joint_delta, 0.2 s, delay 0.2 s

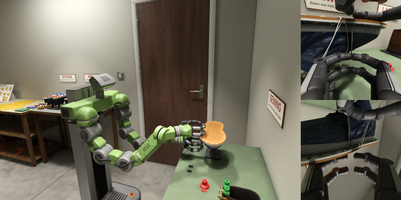R joints -2 31 40 68 66 -69 -99, 758 -21 1024, 76 65 0, -65 76 0, 12, tips 18 -14 130, 18 14 131, -18 14 130, -18 -14 131. L joints -19 10 48 68 6 -41 104, 757 -27 904, 96 -29 0, -29 -96 0, 0, tips 18 7 130, 18 -6 131, -18 -6 130, -18 5 130. Torso joints 397. Base. Camera 890 -1037 1444, -40 89 -24, 92 40 -5

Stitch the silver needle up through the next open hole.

R500500500500500500500499t500500500i500500500m500500500r500500499 L501511515497512473503500t500498499i500504497m500505497r500496497
